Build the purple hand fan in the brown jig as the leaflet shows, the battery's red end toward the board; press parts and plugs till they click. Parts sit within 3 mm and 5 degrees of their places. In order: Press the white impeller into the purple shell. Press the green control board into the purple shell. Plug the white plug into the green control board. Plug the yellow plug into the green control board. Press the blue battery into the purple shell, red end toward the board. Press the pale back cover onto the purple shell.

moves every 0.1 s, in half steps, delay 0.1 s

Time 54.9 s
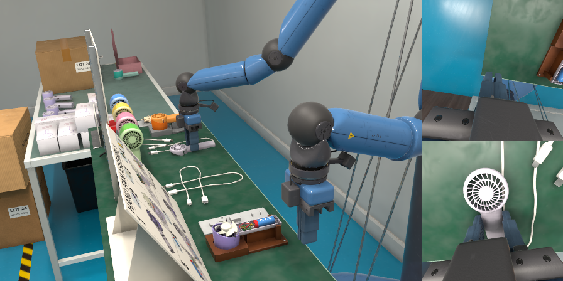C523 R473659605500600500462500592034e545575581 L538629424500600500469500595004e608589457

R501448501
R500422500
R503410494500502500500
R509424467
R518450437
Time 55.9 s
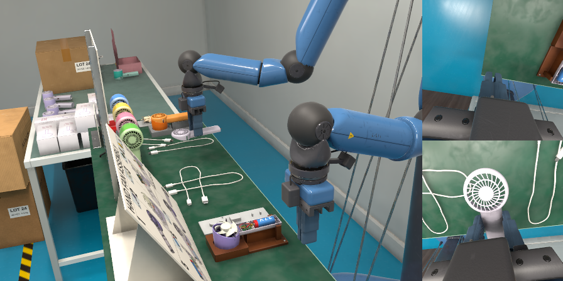C523 R479637582500600501463499593034e558583570 L538629424500600500469500595004e608589457

R528502400499502499500
R528502400
R528504400
R528502400497502500500
R530502399
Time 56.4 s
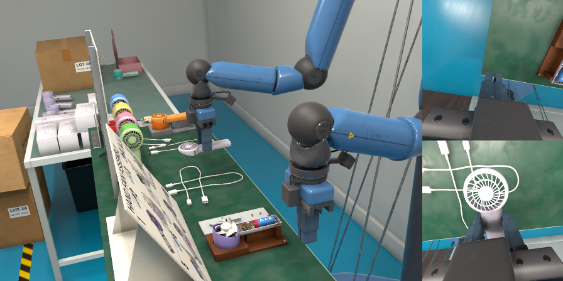C523 R487637554500600501465499594034e566586562 L538629424500600500469500595004e608589457

R528502400
R528504400500502500500
R528504400
R527502399
R527502399497502500500
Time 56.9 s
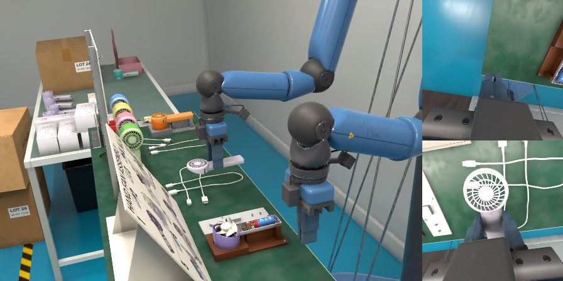C523 R495638526500600501467499594034e569586556 L538629424500600500469500595004e608589457

R527502402
R527502402
R528500400499502499500
R528502403
R526502406
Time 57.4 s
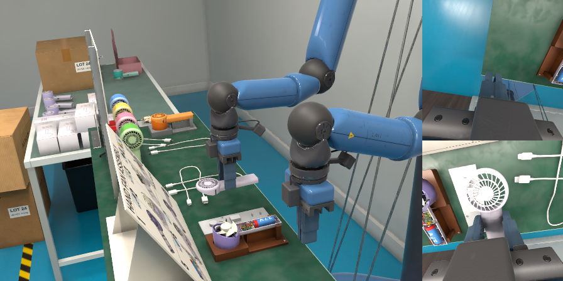C523 R502639498500600500468500595034e566584546 L538629424500600500469500595004e608589457

R520500423500502500500
R515500443
R509500470
hold
hold
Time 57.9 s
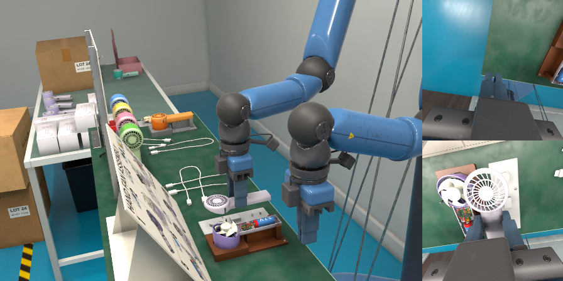C523 R507640480500600501469499595034e563580537 L538629424500600500469500595004e608589457

hold
hold
hold
R508500477
R516500454
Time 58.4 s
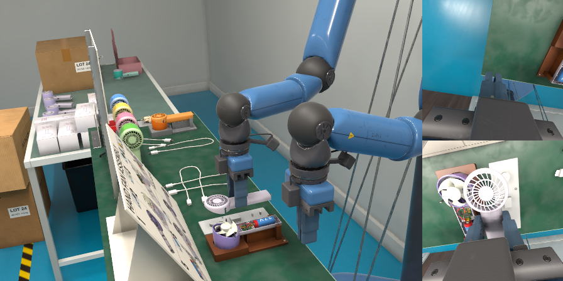C523 R507640479500600500469500595034e563580537 L538629424500600500469500595004e608589457

R518500443
R520502444
R513510460
R506516479497500500500
R504514493
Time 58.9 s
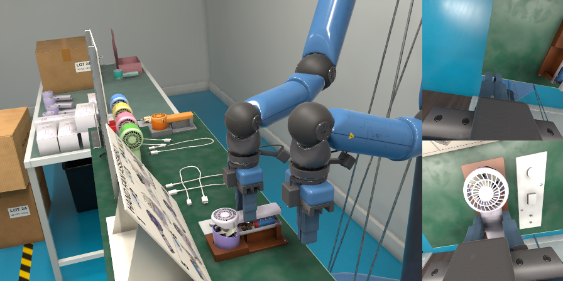C523 R512642466500600501469499595034e562576529 L538629424500600500469500595004e608589457

R500510500
R500512503
R500514500
R501514499
R500512500
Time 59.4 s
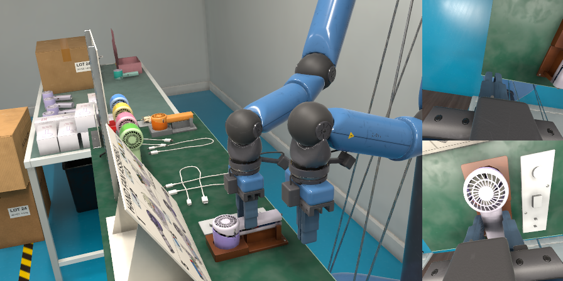C523 R512645466500600500469500595034e562576528 L538629424500600500469500595004e608589457

R500510500
R501512501
R501512501
hold
hold
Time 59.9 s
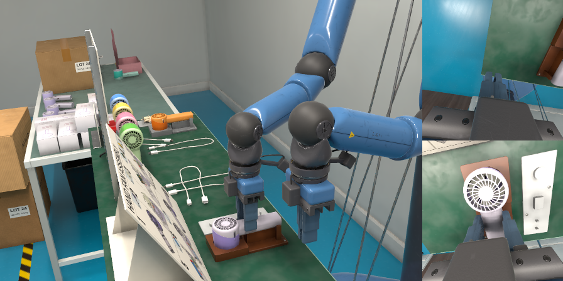C523 R512647466500600500470500595034e561576528 L538628425500600500469500595004e608589457

hold
R503506500
R503502500500500500514
R503500500500500500509
hold
hold
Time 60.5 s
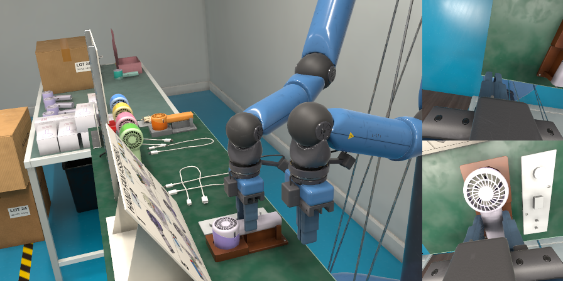C523 R512646466500600500470499595034e562576528 L538629424500600500469500595004e608589457

hold
hold
hold
hold
R499474501500500500523
R500446500
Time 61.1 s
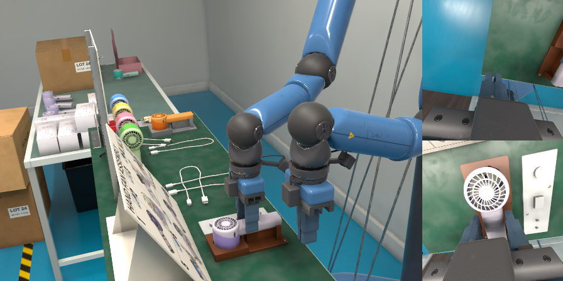C523 R512646466500600500469500595043e562576528 L538629424500600500469500595004e608589457

R500428500
R501424501
R501434501
R500450500
R500472500
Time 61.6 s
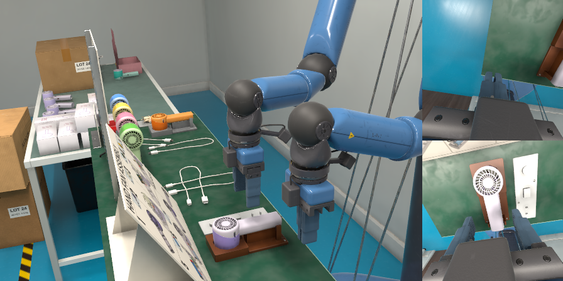C523 R512628466499600500469500595066e562577528 L538629424500600500469500595004e608589457

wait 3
L500500500500500500540
L500500500500500500540
L500498500500500500540
L500498500500500500540
L500500500500500500540
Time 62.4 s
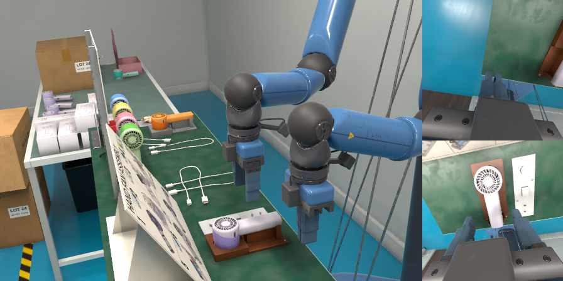C523 R512625466500600500469500595066e562576528 L538629424500600500469500595006e608589457

L500500500500500500529
hold
hold
hold
hold
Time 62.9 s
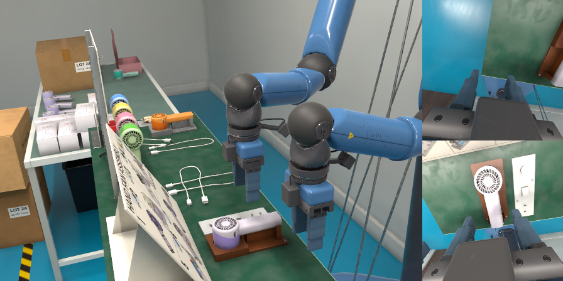C523 R512625466500600500469500595066e562576528 L538629424500600500469500595050e608589457

hold
hold
hold
hold
hold
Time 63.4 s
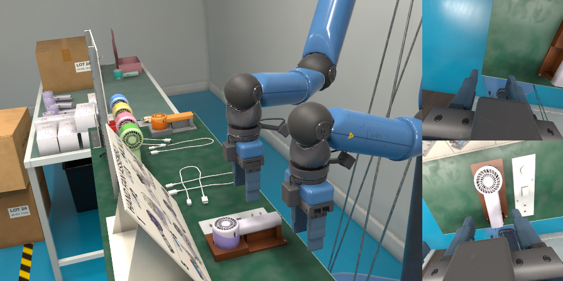C523 R512625466500600500469500595066e562576528 L538629424500600500469500595050e608589457

hold
hold
hold
hold
hold
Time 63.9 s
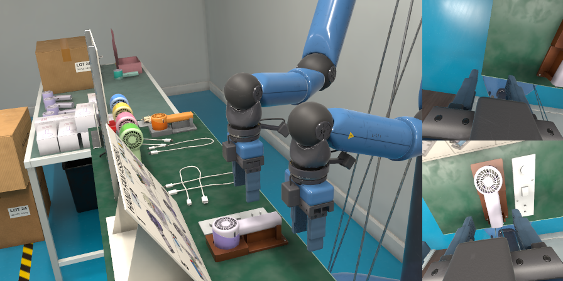C523 R512625466500600500469500595066e562576528 L538629424500600500469500595050e608589457

done
